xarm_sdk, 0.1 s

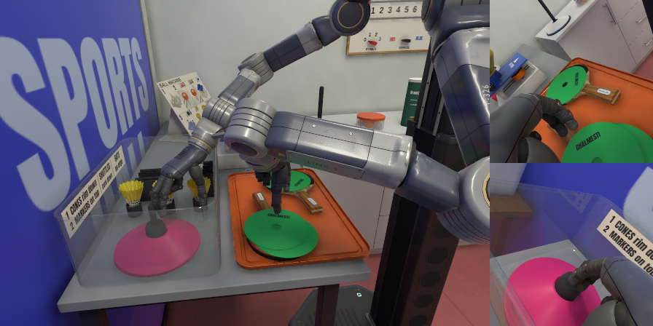R 553 79 83, 5 22 -98, 85 50 15, 85, tips 15 -4 124, 23 97 125, 7 96 125, -10 40 61, -22 40 56. L 339 134 122, -8 -10 -99, 34 93 -12, 58, tips 15 -10 124, 24 -83 125, 6 -83 125, -10 -40 66, -21 -39 60. Base. Camera 450 653 435, -7 -91 -40, -100 9 -3
right.set_servo_cartesian([553.4, 78.8, 83.1, 171.1, -9.3, 121.9])
right.set_gripper_position(755)
right.move_thumb(14.6, -3.7, 124.0)
right.move_index(23.5, 96.9, 125.3)
right.move_middle(6.9, 96.3, 124.7)
right.move_ring(-9.9, 40.3, 61.4)
right.move_little(-21.9, 39.9, 56.0)
left.set_servo_cartesian([338.9, 134.4, 122.0, -173.0, -2.5, 159.8])
left.set_gripper_position(515)
left.move_thumb(15.3, -9.9, 123.9)
left.move_index(24.0, -82.7, 125.2)
left.move_middle(5.9, -83.5, 125.4)
left.move_ring(-10.1, -39.9, 66.1)
left.move_little(-21.1, -39.3, 59.8)
base.move(0.0, 0.0, 0.0)

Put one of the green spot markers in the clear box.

right.set_servo_cartesian([553.9, 77.1, 116.4, 171.2, -9.3, 121.8])
right.set_gripper_position(758)
right.move_thumb(14.7, -3.7, 124.0)
right.move_index(23.5, 96.5, 125.3)
right.move_middle(6.8, 96.5, 124.5)
right.move_ring(-10.0, 40.3, 63.0)
right.move_little(-20.9, 38.9, 58.9)
left.set_servo_cartesian([323.2, 91.7, 95.5, -178.0, 1.3, 151.4])
left.set_gripper_position(514)
left.move_thumb(15.4, -10.0, 123.9)
left.move_index(24.0, -82.9, 125.2)
left.move_middle(5.9, -83.5, 125.3)
left.move_ring(-10.2, -39.8, 66.1)
left.move_little(-21.5, -39.5, 59.1)
